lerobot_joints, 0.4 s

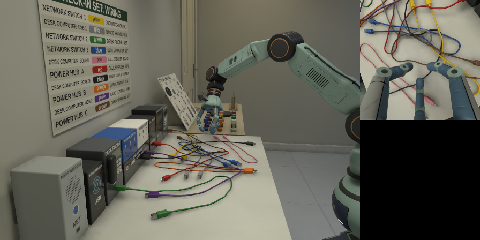R joints 35 34 73 35 80 15, 500 -206 65, 8 50 -86, 50 -77 -40, 35, tips 0 -25 147, 22 13 146, -22 12 146. Torso joints 115. Base. Camera 394 1000 381, 18 -96 -22, -98 -19 -1
{"j1.pos": 34.9, "j2.pos": 33.5, "j3.pos": 73.4, "j4.pos": 34.6, "j5.pos": 80.1, "j6.pos": 15.0, "grip.pos": 24, "thumb_x.pos": 0.0, "thumb_y.pos": -25.4, "thumb_z.pos": 146.7, "index_x.pos": 22.4, "index_y.pos": 12.5, "index_z.pos": 146.1, "middle_x.pos": -21.9, "middle_y.pos": 12.4, "middle_z.pos": 146.2, "t1.pos": 115.1, "forward.pos": 0.0, "left.pos": 0.0, "turn_left.pos": 0.0}

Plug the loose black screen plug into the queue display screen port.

{"j1.pos": 30.9, "j2.pos": 35.7, "j3.pos": 68.3, "j4.pos": 16.9, "j5.pos": 92.9, "j6.pos": 2.4, "grip.pos": 24, "thumb_x.pos": 0.0, "thumb_y.pos": -25.8, "thumb_z.pos": 147.1, "index_x.pos": 22.6, "index_y.pos": 12.6, "index_z.pos": 146.2, "middle_x.pos": -22.4, "middle_y.pos": 12.6, "middle_z.pos": 146.2, "t1.pos": 115.1, "forward.pos": 0.0, "left.pos": 0.1, "turn_left.pos": 0.0}
